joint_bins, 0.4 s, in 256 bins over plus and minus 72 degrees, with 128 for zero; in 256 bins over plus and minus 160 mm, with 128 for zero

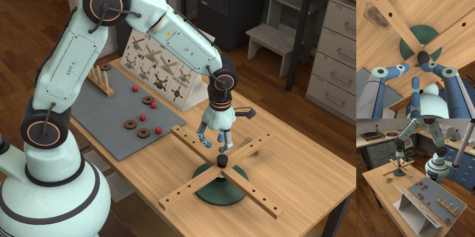R joints 49 22 110 5 45 122, 302 -344 157, 1 1 -100, -99 -10 -1, 30, tips 0 -23 146, 20 11 145, -19 11 145. Torso joints 317. Base. Camera -504 -771 1039, 62 44 -65, 57 -82 -1

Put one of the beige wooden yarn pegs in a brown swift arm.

105 114 144 126 125 127 21 128 133 126 122 125 125 134 124 125 128 128 128 128
